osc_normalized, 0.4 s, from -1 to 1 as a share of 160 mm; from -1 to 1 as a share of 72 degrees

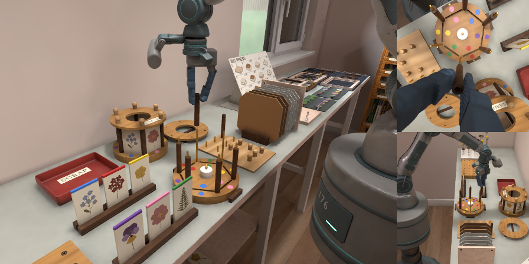R 491 -264 247, 0 0 -100, 100 9 0, 15. Base. Camera 530 488 496, -6 -90 -43, -100 6 2

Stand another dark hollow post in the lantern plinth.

[-0.008, 0.002, -0.213, 0.005, -0.005, 0.000, 0.99, 0.000, 0.000, 0.000]
